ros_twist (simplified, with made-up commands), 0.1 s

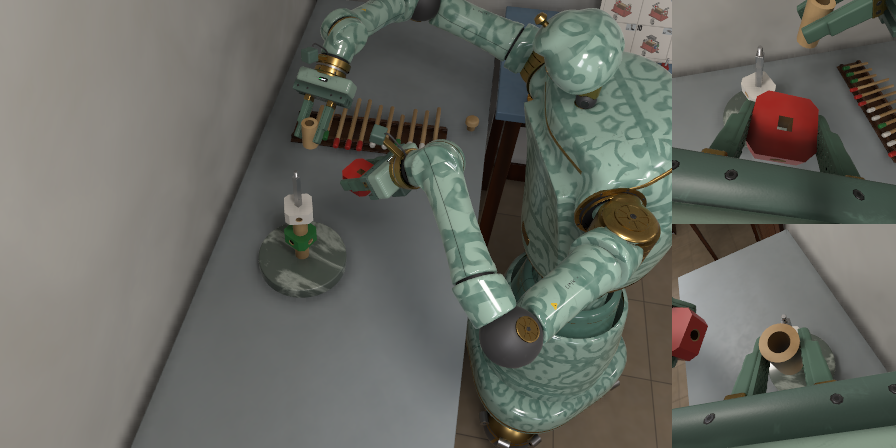R 644 -34 344, 37 69 -62, 88 -48 0, 29. L 553 71 335, 57 -54 -62, -69 -72 -1, 58. Base. Camera 631 922 1232, -2 -63 -77, -100 5 -1

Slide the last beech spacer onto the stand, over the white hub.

right_twist: {linear: {x: 0.076, y: 0.145, z: -0.014}, angular: {x: 0.00, y: 0.00, z: 0.00}}
right_gripper: {position: 0.000}
left_twist: {linear: {x: 0.000, y: 0.000, z: 0.000}, angular: {x: 0.00, y: 0.00, z: 0.00}}
left_gripper: {position: 0.047}
cmd_vel: {linear: {x: 0.000, y: 0.000}, angular: {z: 0.00}}
